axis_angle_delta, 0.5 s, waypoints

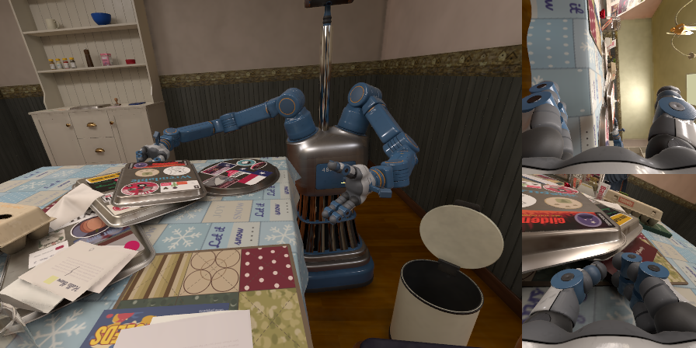R 260 -787 802, 95 -26 -20, -21 -95 24, 5, tips 0 -14 116, 15 13 117, -13 14 118. L 648 -185 804, 35 -94 0, 0 0 100, 115, tips 0 72 116, 15 -71 118, -15 -71 118. Camera 1192 -394 1092, -92 5 -38, 8 99 -6

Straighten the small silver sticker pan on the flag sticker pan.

right position: -1.6 -1.1 1.8; rotation: 0.82 -0.05 -0.56 5.9; gripper: 4.8; thumb: 0.0 -2.5 0.0; index: 0.0 2.3 0.0; middle: -0.7 1.9 -0.2
left position: 0.0 -0.1 0.0; thumb: 0.0 0.0 0.1; index: 0.0 0.0 0.0; middle: 0.0 0.0 0.0
